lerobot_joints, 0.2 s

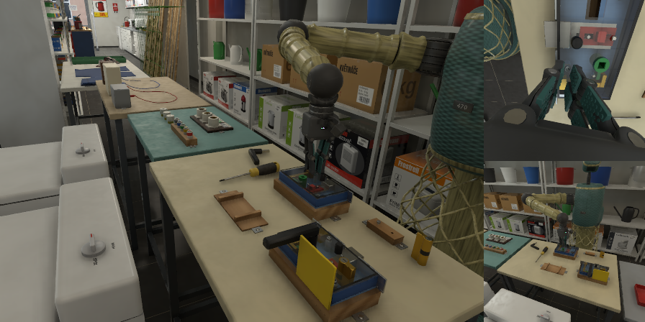R joints 99 35 77 109 95 81 -4, 684 -55 80, -1 -1 -100, 97 -23 -1, 13. Torso joints 637. Camera 1216 625 452, -38 -83 -40, -91 41 2
{"j1.pos": 98.6, "j2.pos": 35.2, "j3.pos": 76.8, "j4.pos": 109.2, "j5.pos": 94.5, "j6.pos": 80.9, "j7.pos": -4.2, "grip.pos": 11, "t1.pos": 636.7}

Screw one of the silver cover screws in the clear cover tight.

{"j1.pos": 98.0, "j2.pos": 35.0, "j3.pos": 77.3, "j4.pos": 108.4, "j5.pos": 93.8, "j6.pos": 81.4, "j7.pos": -30.1, "grip.pos": 11, "t1.pos": 638.2}
